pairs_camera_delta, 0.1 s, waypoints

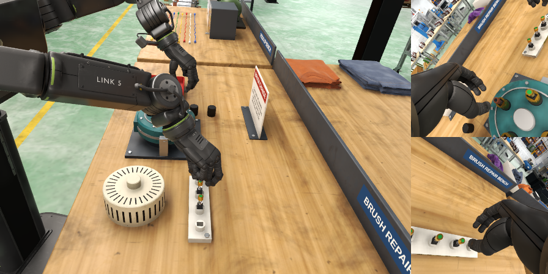R -6 86 650, -7 82 56, 92 27 -28, 20, tips 12 23 104, 20 55 105, 5 55 105, -8 34 55, -18 33 50. L -67 -145 874, -7 82 56, -93 -25 25, 19, tips 13 -24 104, 20 -55 105, 6 -55 105, -8 -34 55, -18 -33 50. Base. Camera 1435, 7 -82 -56

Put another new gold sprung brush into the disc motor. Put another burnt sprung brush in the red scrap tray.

R: position x=-1 y=+19 z=+13 rotation rx=-0.3 ry=+3.3 rz=+2.2 grip=+1 thumb thumb_x=+0 thumb_y=+1 thumb_z=+0 index index_x=+0 index_y=-1 index_z=+0 middle middle_x=+0 middle_y=-1 middle_z=+0 ring ring_x=+0 ring_y=+0 ring_z=-1 little little_x=+0 little_y=+0 little_z=+0 | L: position x=+0 y=+14 z=+2 rotation rx=-0.1 ry=+0.1 rz=-0.1 grip=-1 thumb thumb_x=+0 thumb_y=+0 thumb_z=+0 index index_x=+0 index_y=+1 index_z=+0 middle middle_x=+0 middle_y=+0 middle_z=+0 ring ring_x=+0 ring_y=+0 ring_z=+0 little little_x=+0 little_y=+0 little_z=+0 | base forward=+0 left=+0 turn_left=+0.0
